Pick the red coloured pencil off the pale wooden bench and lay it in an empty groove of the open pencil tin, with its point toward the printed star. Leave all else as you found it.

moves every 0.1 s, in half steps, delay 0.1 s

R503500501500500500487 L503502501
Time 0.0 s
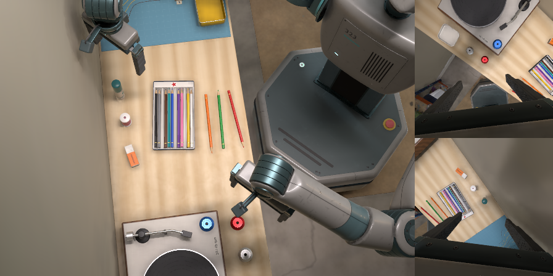C574 R454834400500600500420500560128e471804474 L540845310500600500420500560128e616813287

R509500499500506500500
R518500496500514500474e502490499
R538500488500530500500e507476503 L504500502
R558498483500550500488e508468502
R585500473500568500500e511460498 L506500501
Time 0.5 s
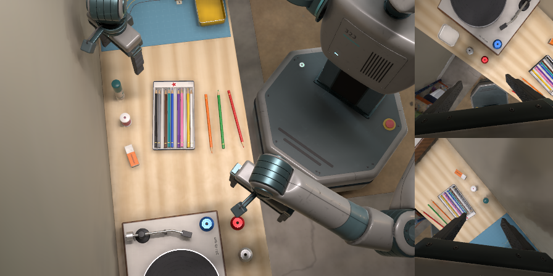C574 R458834398500600500431500573090e472800475 L540845310500600500420500560128e615813287

R608500465500582500487e514448492
R628504460500590500500e519432486
R641506457500596500487e520428476
R646512454500596500500e518434461
R646516454499596498487e516442450
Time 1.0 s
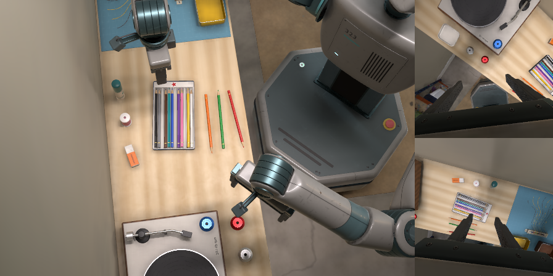C574 R485835389499600500491500600064e477785471 L540845310500600500420500560128e615813287

R646526454499596498500e516446443
R644534455499596498487e518446434
R642548456499596498500e518448427
R635564456497596499496e520452419
R619586461497596499500e518464416
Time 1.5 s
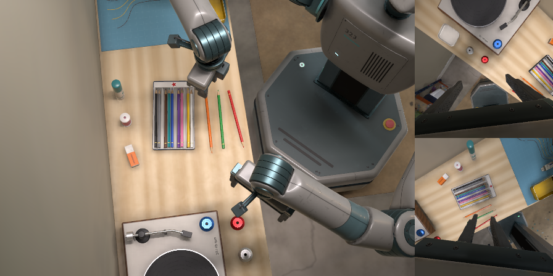C574 R515844380499600501560500580034e482771456 L540845310500600500420500560128e615813287

R600606468496594498500e514478413
R573620478498586497500e506498419
R550626485498574497500
R529616494499554498500
R517596497497534499500e467562459
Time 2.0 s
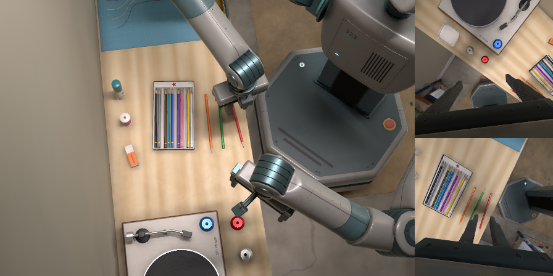C574 R530870375500600501596500528034e485768437 L540845310500600500420500560128e615813287

R508566497497518499500e466564479
R504540500
R502520499
hold
hold
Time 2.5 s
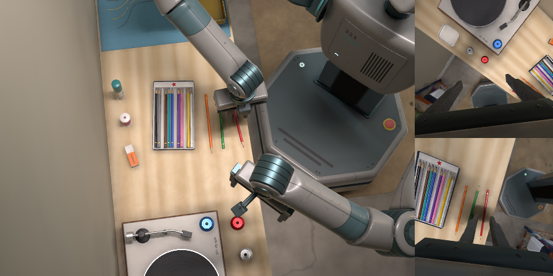C574 R530877375500600500597500523034e481775433 L540845310500600500420500560128e615813287

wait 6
R506500501
R507500500
hold
hold
hold
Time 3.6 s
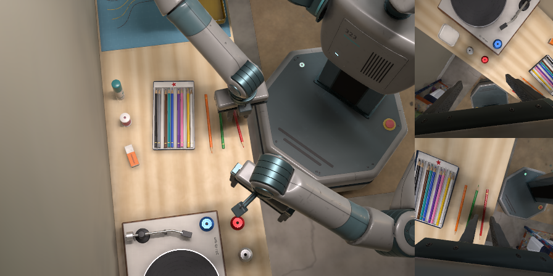C574 R531877375500600500597500523034e482775433 L540845310500600500420500560128e615813287

R503504501500500500493
R503514501
R502526499500500500493
R502534499
R502532499
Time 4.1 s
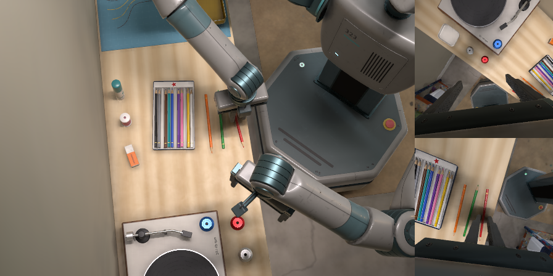C574 R530881375500600500597499523020e481777431 L540845310500600500420500560128e615813287

R503524501498500501500
R503514501
hold
hold
hold
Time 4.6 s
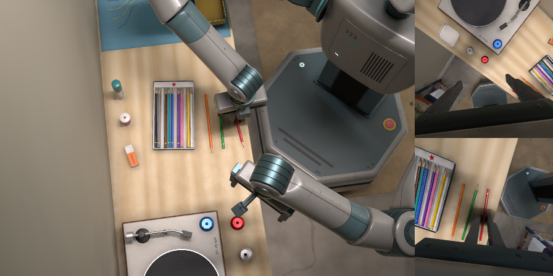C574 R530884375500600500597500523020e480779430 L540845310500600500420500560128e615813287

R503502501500500500480
hold
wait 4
R504498500
R503492501
R503484501
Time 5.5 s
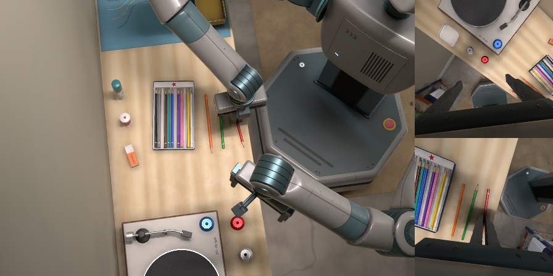C574 R530884375500600500597500523006e480779430 L540845310500600500420500560128e615813287

R500478500500496500500
R497470499500482500500e497494525
R491462501501466502500
R483456499501440502500
R474454500501420502500
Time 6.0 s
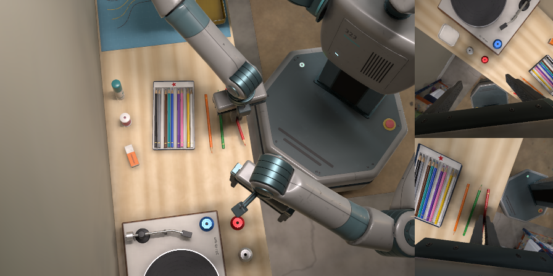C574 R529878375500600500593500536006e480776435 L540845310500600500420500560128e615813287

R464456499500402500500e481524552
R456460501500392500500e481528552
R450464503501386502500e478534552
R447470502501384502500e478540547
R444478502501384502500e479544542
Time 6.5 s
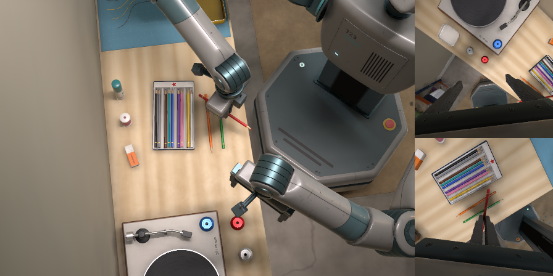C574 R520868375500600499542501591006e477781445 L540845310500600500420500560128e615813287

R442486501503384501500e478544540
R439494500501384502500e479546534
R439498500501384502500e481546531
R440508502501384502500e482548528
R442516501501384502500e483548525
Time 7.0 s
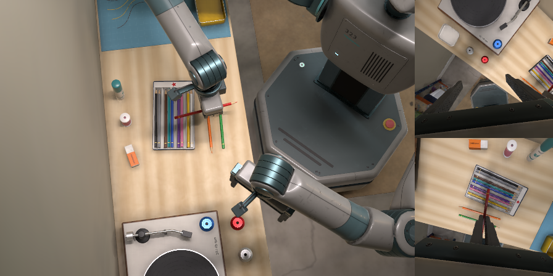C574 R506866375501600500457501590006e473790453 L540845310500600500420500560128e615813287

R449528501500384500500e484548520
R458536500500386500500e485546514
R471540502500394500500e488542507
R482540502499408503500e490538504
R493536500499430503500e493528500
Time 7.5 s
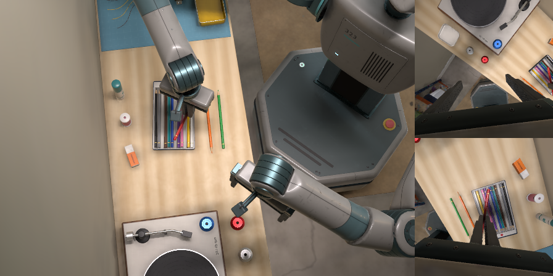C574 R496873375501600500404501528006e470798455 L540845310500600500420500560128e615813287

R500532500500452500500
R502524499500474500500
R503518501
R503510501
hold
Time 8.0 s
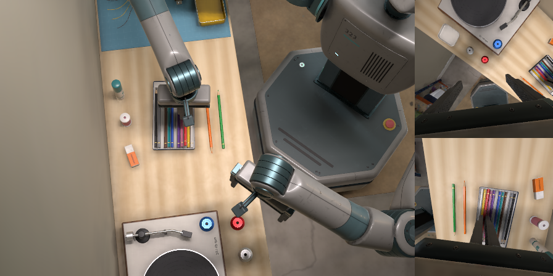C574 R495878375501600500400501500006e470801455 L540845310500600500420500560128e615813287

hold
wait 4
R501506502
R500510504
R500514504500498500500
R500514504
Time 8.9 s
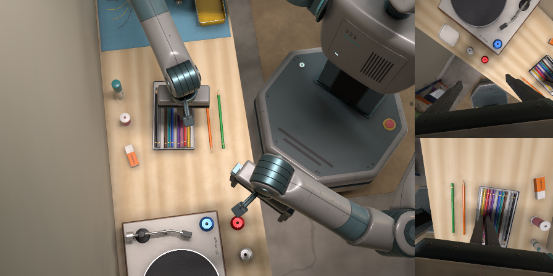C574 R494880375501600500400501499006e469801455 L540845310500600500420500560128e615813287

R501512502
R503508501499498503500
hold
hold
R503500501500500500500
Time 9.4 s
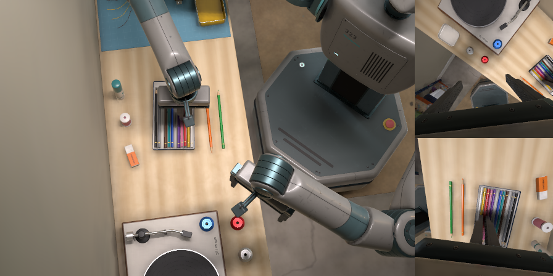C574 R494882376500600500400500498006e469802455 L540845310500600500420500560128e615813287

hold
hold
hold
R504500500500500500510
R504500500500500500507
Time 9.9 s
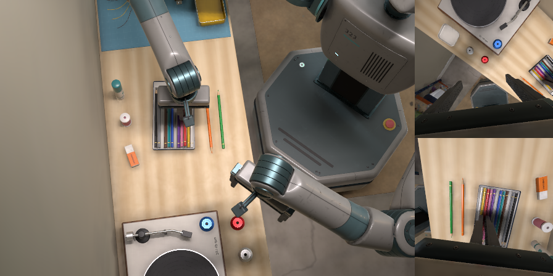C574 R494882376500600500400500498016e469802456 L540845310500600500420500560128e615813287

hold
hold
R503494501
R503482501
R503462501500500500516
R503438501
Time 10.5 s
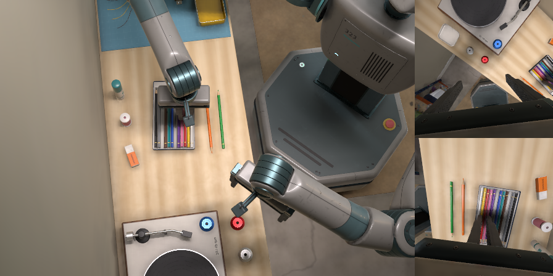C574 R494880376500600500400500498013e469801456 L540845310500600500420500560128e615813287

R503418501500500500532
R502410499e510464505
R503418501500500500510
R504436500
R503460501
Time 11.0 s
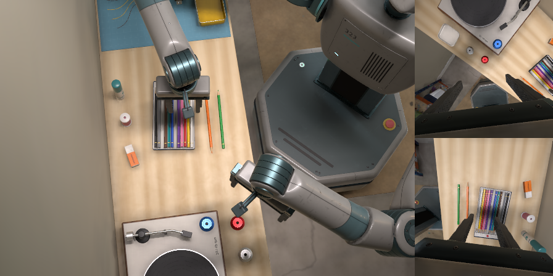C574 R494863376500600499400500498060e472794457 L540845310500600500420500560128e615813287

hold
R503494501
hold
hold
hold
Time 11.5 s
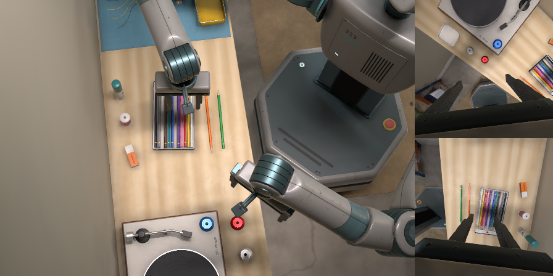C574 R494859376500600499400500498060e472793457 L540845310500600500420500560128e615813287

hold
hold
hold
hold
hold
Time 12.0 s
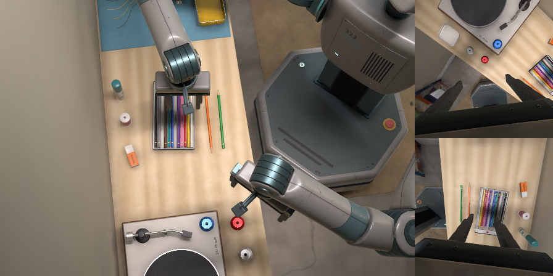C574 R494859376500600500400500498060e472793457 L540845310500600500420500560128e615813287

hold
hold
hold
hold
hold
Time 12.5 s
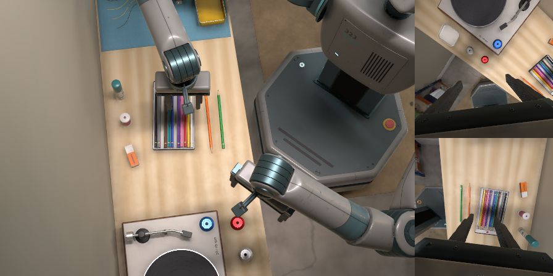C574 R494859376500600500400500498060e472793457 L540845310500600500420500560128e615813287

done
